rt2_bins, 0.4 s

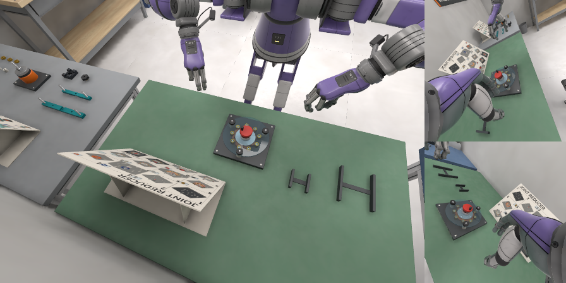R 416 -206 201, 1 0 -100, 89 46 1, 60, tips 15 9 124, 24 84 125, 6 84 125, -10 40 66. L 414 195 202, 0 0 -100, -42 91 0, 37, tips 15 -21 125, 24 -73 126, 6 -73 125, -10 -40 66. Base. Camera 877 59 696, -42 -24 -88, -36 93 -8

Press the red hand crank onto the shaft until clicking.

1 128 128 128 128 128 128 96 128 128 128 128 128 128 128 128 128 128 128 128 128 128 128 128 128 128 158 128 128 128 128 128 128 128 128 128 128 128 128 128 128 128
